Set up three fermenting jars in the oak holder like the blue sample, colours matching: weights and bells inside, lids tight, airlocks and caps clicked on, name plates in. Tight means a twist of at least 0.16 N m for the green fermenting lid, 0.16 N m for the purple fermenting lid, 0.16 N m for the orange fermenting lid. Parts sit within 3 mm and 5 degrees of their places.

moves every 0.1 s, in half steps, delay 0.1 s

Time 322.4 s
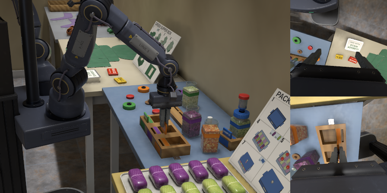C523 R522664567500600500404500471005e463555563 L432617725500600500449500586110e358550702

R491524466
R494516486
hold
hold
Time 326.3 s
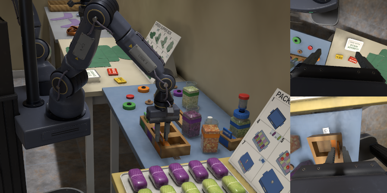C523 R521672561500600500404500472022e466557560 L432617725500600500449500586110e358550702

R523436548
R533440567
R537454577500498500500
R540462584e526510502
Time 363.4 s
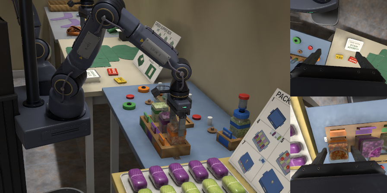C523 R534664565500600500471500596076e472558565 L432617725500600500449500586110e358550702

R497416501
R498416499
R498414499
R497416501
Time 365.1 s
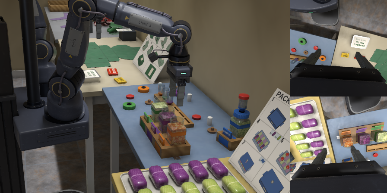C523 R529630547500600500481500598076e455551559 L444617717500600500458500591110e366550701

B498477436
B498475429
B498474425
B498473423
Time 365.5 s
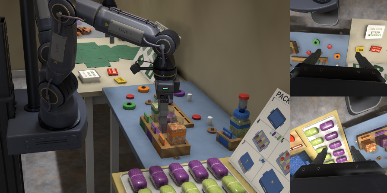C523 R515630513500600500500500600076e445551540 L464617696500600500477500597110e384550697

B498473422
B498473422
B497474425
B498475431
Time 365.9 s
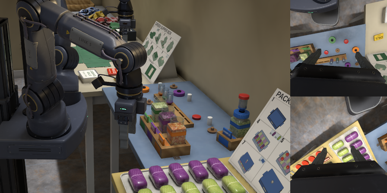C523 R489630477500600500524500597076e427551520 L483617666499600500500500600110e405550686

B498478437
B499481445
B499484454
B500487463
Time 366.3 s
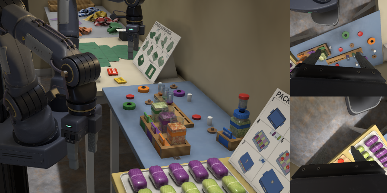C523 R464630454500600500541500591076e410551506 L492617641500600500518500598110e420550674

B500491474
B500495485
hold
hold
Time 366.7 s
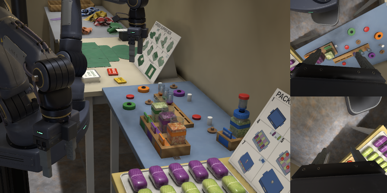C523 R453630446500600500547500588076e401551502 L495617631500600500525500597110e426550668

hold
hold
hold
L506492519500500500460
L518488539500498500460
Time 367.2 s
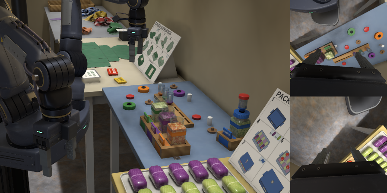C523 R454630447500600500547500588076e401551502 L495617632500600500525500597110e426550668

L530500563498496499460
L539520581501498498460
L544532590501498498460
L544538588500496500460
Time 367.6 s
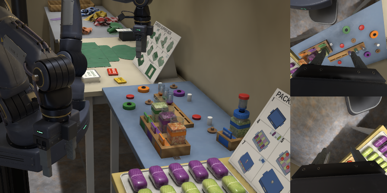C523 R454630447500600500547500588076e401551502 L501618644500600500523500597073e427549667

L544544590500496500469
L544546590501496498500
L543548587501496498500
L543548587
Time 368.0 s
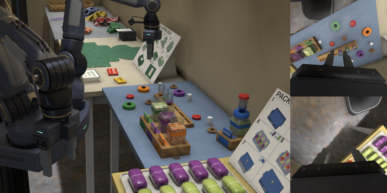C523 R454630447500600500547500588076e401551502 L511627663500600499520501598028e435548663

L542548585501496498500
L542550585
L542552585500496500500
L541552582
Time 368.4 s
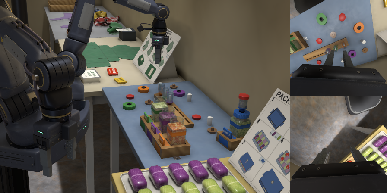C523 R454630447500600500547500588076e401551502 L521638682500600500518500598028e451550659

L539554581501496498500
L541556582
L540556579501496498500
L538558578
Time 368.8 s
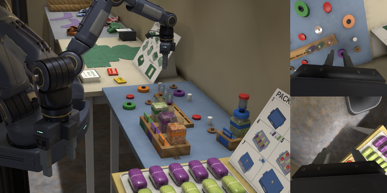C523 R454630447500600500547500588076e401551502 L530650700500600499515501599028e469560662

L540562579500496500500
L538562574
L535564568501496498500
L530564560
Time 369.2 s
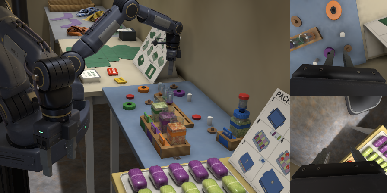C523 R454630447500600500547500588076e401551502 L539664716499600499513501599028e483576671

L522552541501498498500
L511538522
L503518506
hold
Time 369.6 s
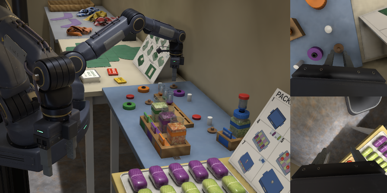C523 R454629447500600500547500588076e401551502 L544676726500600499511501599028e489589678

hold
hold
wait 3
L501498498
hold
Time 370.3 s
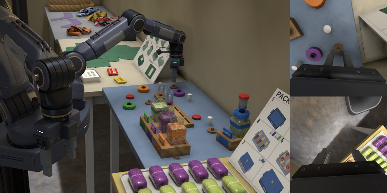C523 R454629447500600500547500588076e401551502 L544676726500600500511500599028e489590678

L498498499
hold
hold
L496512498
L496526498500498500500
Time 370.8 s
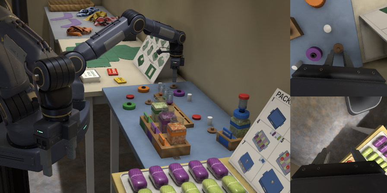C523 R454629447500600500547500588076e401551502 L544676726500600500511500599028e489590677

L496532498
L497528501
L497514501
hold
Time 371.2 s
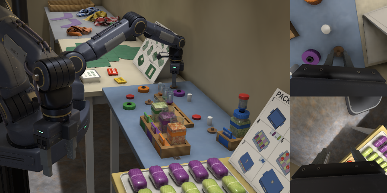C523 R454629447500600500547500588076e401551502 L544683726500600500510500599028e490592678

hold
L498498499500500500479
hold
hold
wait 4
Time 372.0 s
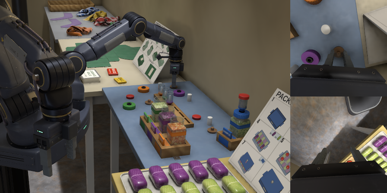C523 R454629447500600500547500588076e401551502 L544683726500600500510500599028e490593678

hold
hold
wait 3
L496478491
L493456478
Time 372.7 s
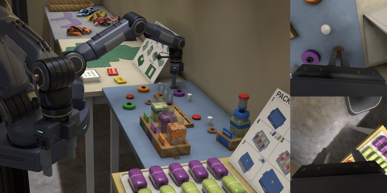C523 R454629447500600500547500588076e401551502 L544683726500600500510500599012e490593678

L489442452
L484438422
L481442407
L479448401e469428441
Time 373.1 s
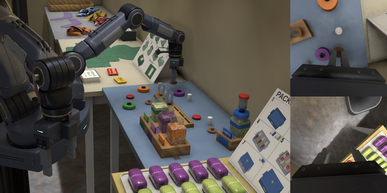C523 R454629447500600500547500588076e401551502 L542673716500600500510500599012e486580672

L479454401
L480458400
L477460400
L478462399
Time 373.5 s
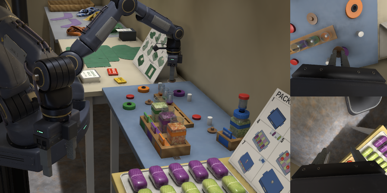C523 R454630447500600500547500588076e401551502 L537662694500600500510500599012e478565660

L479464397
L479466397
L476468398
L476470398
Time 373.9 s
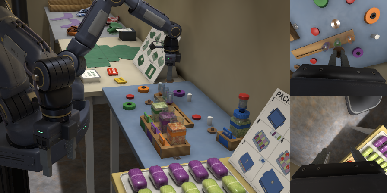C523 R454630447500600500547500588076e401551502 L533655672500600500510500599012e468556653

L477472396
L480474395
L478474394
L477478396
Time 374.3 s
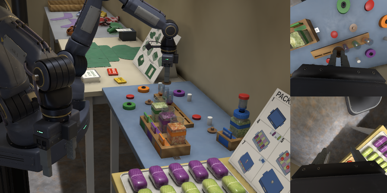C523 R454630447500600500547500588076e401551502 L528649649500600500510500599012e460551648

L476480393
L477486396
L479494397
L482502409e503498459
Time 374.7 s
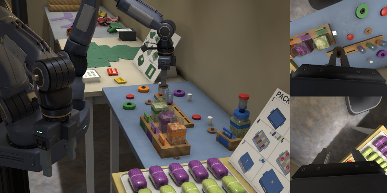C523 R454630447500600500547500588076e401551502 L523645626500600500510500599012e456549643

L485512434
L490520463
L496514487
hold
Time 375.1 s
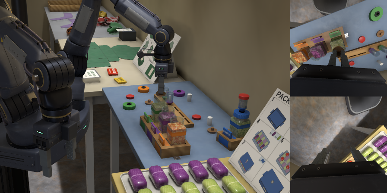C523 R454630446500600500547500588076e401551502 L520647611500600500510500599012e458549636

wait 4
L498500504
hold
hold
hold
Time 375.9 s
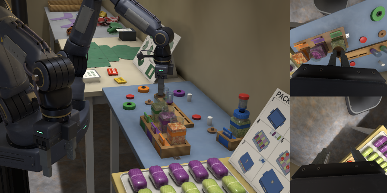C523 R454630447500600500547500588076e401551502 L520648611500600500510500599012e458549636

L498504504
L498512504
L498518504
L498522504
L498528504
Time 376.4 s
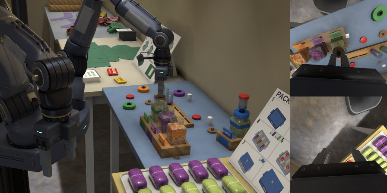C523 R454630447500600500547500588076e401551502 L520650611500600500510500599012e459549635

L499530502
L497524501
L497516501
L499508502
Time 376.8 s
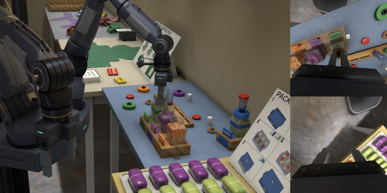C523 R454630446500600500547500588076e401551502 L520656611500600500510500599012e462551634

L499502502
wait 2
L497500501500500500510
L499500502500500500506
hold
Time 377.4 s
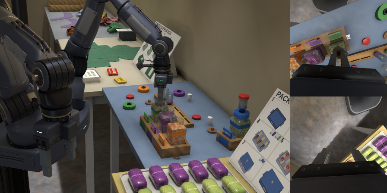C523 R454630447500600500547500588076e401551502 L520658611500600500510500599012e462551633

hold
hold
hold
hold
hold
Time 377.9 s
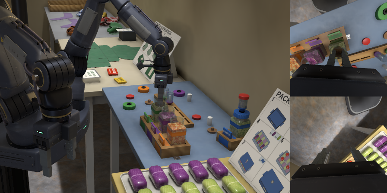C523 R454630447500600500547500588076e401551502 L520658611500600500510500599018e462551633

hold
L496476503
L495456509500500500510
L493458539
L488472575
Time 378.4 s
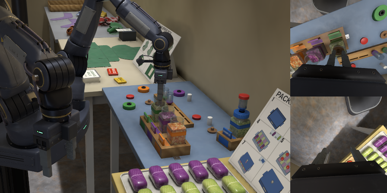C523 R454630446500600500547500588076e401551502 L520652612500600500511500599018e460550635

L484494596
L483514604
L484526600
L483532602
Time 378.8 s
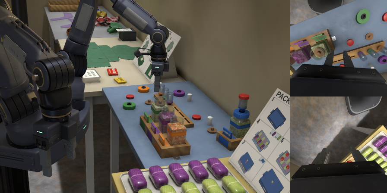C523 R454630447500600500547500588076e401551502 L517652633500600500510500599028e455548645

L483538599
L482542596
L484544593
L484550591
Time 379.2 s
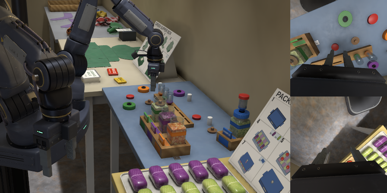C523 R454630447500600500547500588076e401551502 L514661654500600500510500599028e455550651

L485556582
L487556568
L491548547
L496534525
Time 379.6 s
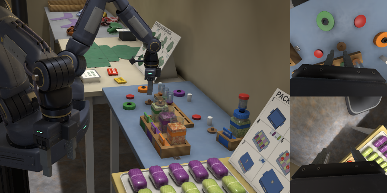C523 R454630447500600500547500588076e401551502 L511673670499600500510500599028e462553655

L497518510
hold
hold
hold
hold
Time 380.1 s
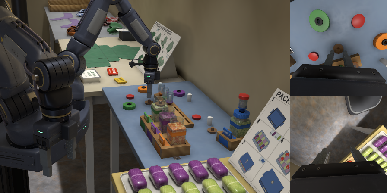C523 R454630447500600500547500588076e401551502 L511676672500600500510500599028e466556656

hold
L498500499
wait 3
L498512499
L498526499
L499532502
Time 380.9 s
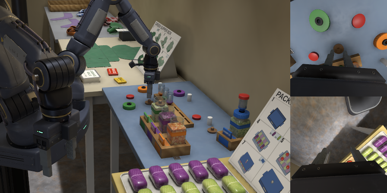C523 R454630447500600500547500588076e401551502 L511677671500600500510500599028e467556656

L499528502
L499516502
L497504501
hold
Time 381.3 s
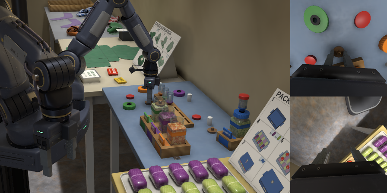C523 R454630447500600500547500588076e401551502 L511683672500600500510500599028e471559656

L500498500500500500478
hold
hold
hold
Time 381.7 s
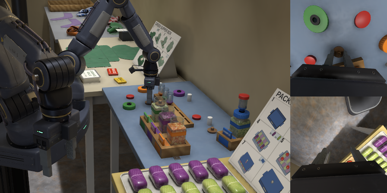C523 R454630447500600500547500588076e401551502 L511683671499600500510500599028e471559656

L497498501
hold
hold
hold
L498476499
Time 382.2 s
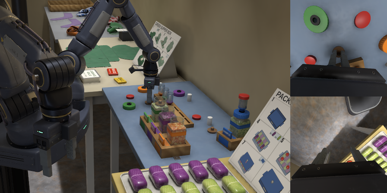C523 R454630447500600500547500588076e401551502 L511683671499600500510500599012e471559656

L501450494
L503426477
L506412458
L511416440
